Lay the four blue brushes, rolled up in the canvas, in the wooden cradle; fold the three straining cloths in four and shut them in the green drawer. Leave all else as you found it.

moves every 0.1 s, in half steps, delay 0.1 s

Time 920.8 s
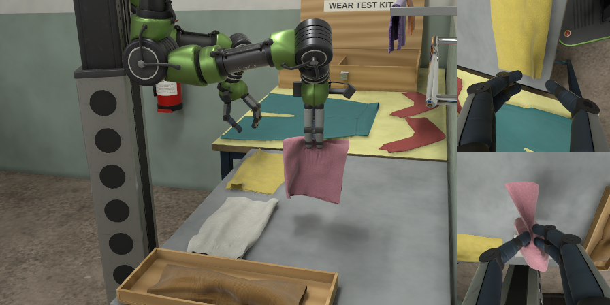C520 R544600545500600500482500402001t500488645i512506647m488506647e457551550 L509625661532594489411534531036t500527646i512474646m488474647e426540647

R516486550500482500500
R512488538500486500500
hold
R502496512502496500500
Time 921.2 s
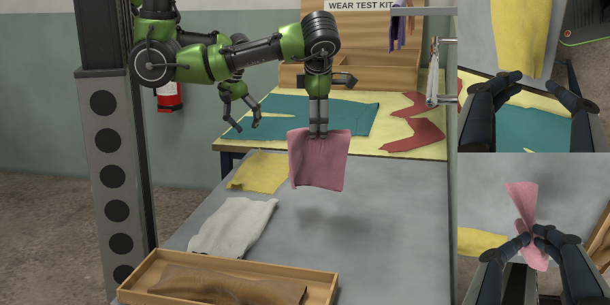C520 R546597553500600499492499400001t500488645i512506647m488506647e460552547 L509625661532594489411534531036t500527646i512474646m488474647e426540647

hold
hold
hold
hold
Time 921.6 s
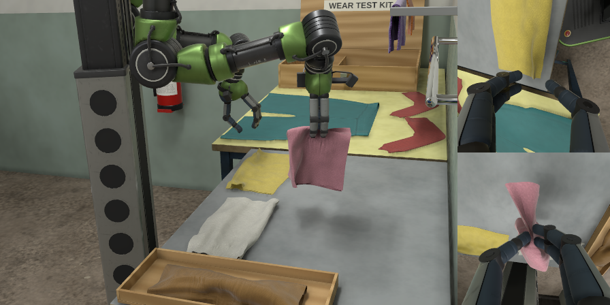C520 R546597554500600500493500400001t500488645i512506647m488506647e460552547 L509625661532594489411534531036t500527646i512474646m488474647e426540647

hold
hold
B495500497
B486500492
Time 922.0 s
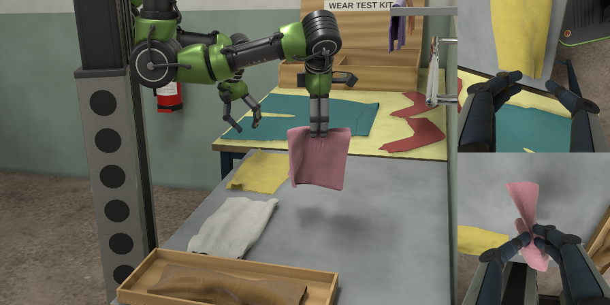C520 R546597554500600500493500400001t500488645i512506647m488506647e460552547 L509625661532594489411534531036t500527646i512474646m488474647e426540647

B475500486
B465500481
B455501476
B446501471
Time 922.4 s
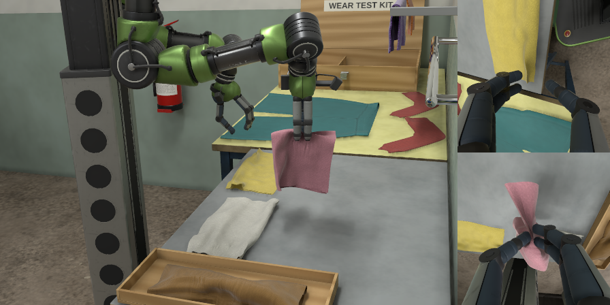C520 R534597550500600500489500401001t500488645i512506647m488506647e449552547 L501625659531594487412534534036t500527646i512474646m488474647e418540647

B439502467
B434502464
B431503462
B430503461
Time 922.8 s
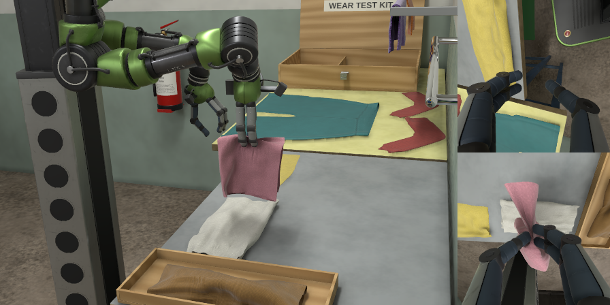C520 R503597543500600500479500402001t500488645i512506647m488506647e421552548 L480625655531594485416534543036t500527646i512474646m488474647e399540651

B430503461
B432502462
B436502465
B442502468
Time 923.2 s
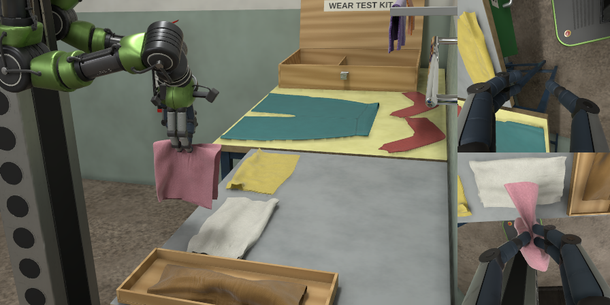C520 R468597540500600500469500405001t500488645i512506647m488506647e387552553 L458625653529594481421534551036t500527646i512474646m488474647e377540658

B449501472
B457501476
B467500482
B478500487
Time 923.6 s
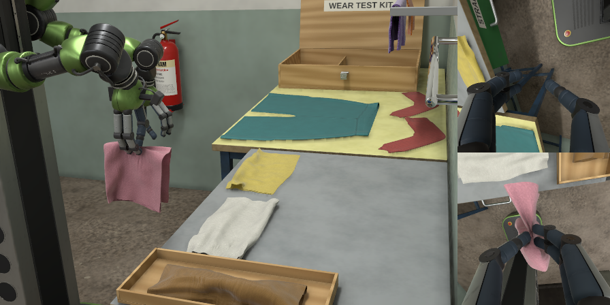C520 R443597539501600500462500408001t500488645i512506647m488506647e362552559 L441625653528594479426535557036t500527646i512474646m488474647e360540665

B489500494
hold
hold
hold
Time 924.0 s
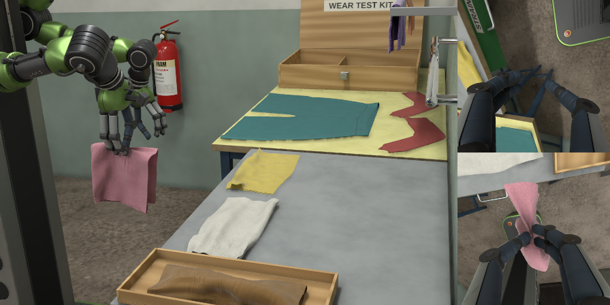C520 R438597540500600500460500408001t500488645i512506647m488506647e355552562 L438625653527594479427534558036t500527646i512474646m488474647e356540667

hold
hold
hold
hold
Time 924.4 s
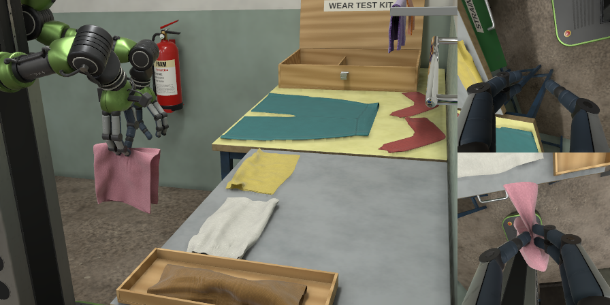C520 R439597539500600500460500408001t500488645i512506647m488506647e355552562 L439625653527594479426534558036t500527646i512474646m488474647e356540667

R500500500
hold
hold
hold
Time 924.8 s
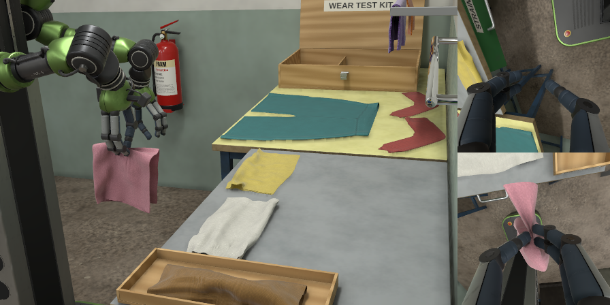C520 R438597539500600500460500408001t500488645i512506647m488506647e355552562 L439625653527594479426534558036t500527646i512474646m488474647e356540667

hold
hold
hold
hold
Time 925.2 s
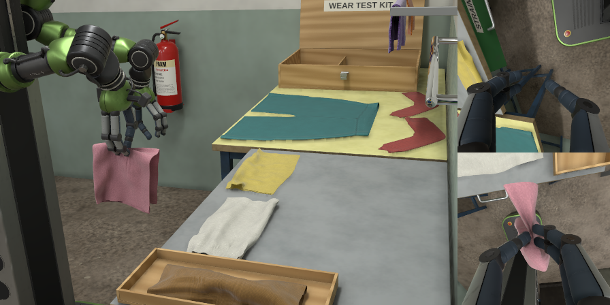C520 R438597539500600500460500408001t500488645i512506647m488506647e355552562 L439625653527594479426534558036t500527646i512474646m488474647e356540667

hold
hold
hold
hold
hold
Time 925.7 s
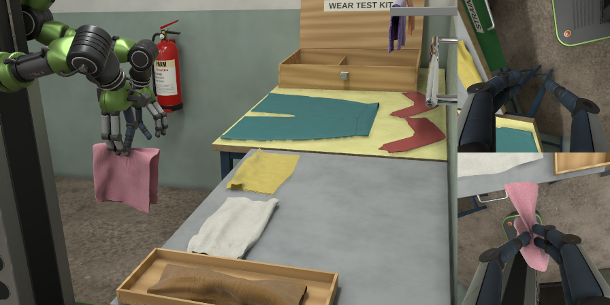C520 R438597539500600500460500408001t500488645i512506647m488506647e355552562 L439625653527594479426534558036t500527646i512474646m488474647e356540667

hold
hold
hold
L500504500
R498498501e502512499 L498512501e500512500
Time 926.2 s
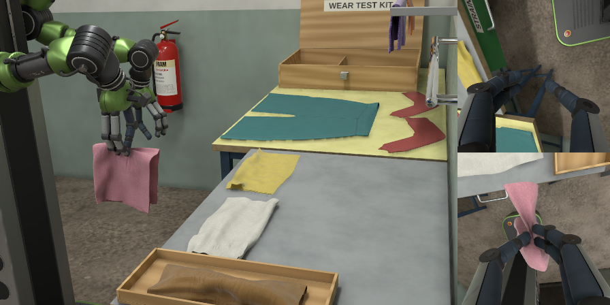C520 R438597539500600500460500408001t500488645i512506647m488506647e355552562 L439625653527594479426534558036t500527646i512474646m488474647e356540667

Re504522499 L500522500e500522500
Re506536498 L498530501e498534501
R500496500e507542495 L500538500e500540500
Re511548494 L498544501e500546500
